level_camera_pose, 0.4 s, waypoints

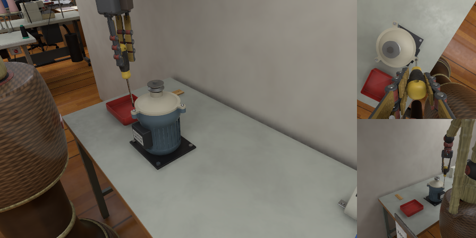R -171 241 701, 0 100 0, -33 0 -94, 31. Base. Camera 623, -3 55 83, 100 5 0
R457560425500600500467500406031 B500500500

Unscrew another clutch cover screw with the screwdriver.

R458560426500600500404500473000
